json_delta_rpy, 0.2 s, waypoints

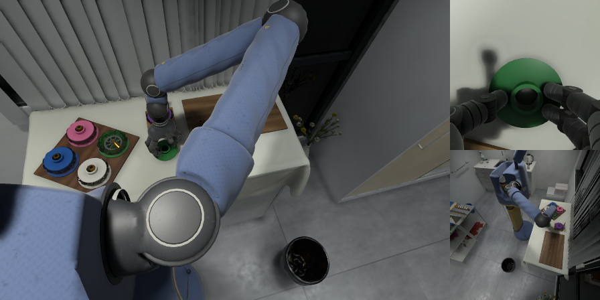R 561 -169 934, -1 3 -100, -38 92 3, 46, tips 0 -34 176, 15 34 178, -15 34 178. Base. Camera -48 -267 1908, 50 -14 -86, -16 -99 7

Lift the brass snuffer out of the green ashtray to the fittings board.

{"arm": {"position": {"x": 0.2, "y": -0.7, "z": 11.6}, "grip": 0.31, "thumb": {"thumb_x": 0.0, "thumb_y": -0.9, "thumb_z": 0.0}, "index": {"index_x": 0.0, "index_y": 0.2, "index_z": -0.1}, "middle": {"middle_x": 0.0, "middle_y": 1.0, "middle_z": -0.1}}}
